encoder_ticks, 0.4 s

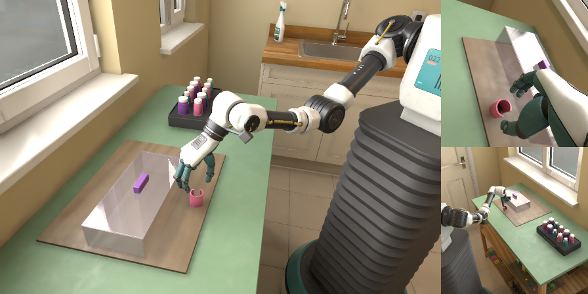R joints 49 -4 58 -2 -70 -1, 687 -186 82, -1 0 -100, 100 6 -1, 52, tips 15 13 125, 24 80 126, 6 81 126, -10 40 66, -21 39 59. Torso joints 378. Base. Camera 962 380 616, -43 -71 -55, -87 49 5
2611,2001,2712,2023,1249,2037,52,15,13,125,24,80,126,6,81,126,-10,40,66,-21,39,59,378,0,0,2048

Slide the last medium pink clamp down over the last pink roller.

2605,1997,2692,2015,1281,2043,52,15,13,125,24,81,126,6,81,126,-10,40,66,-21,40,59,378,0,0,2048
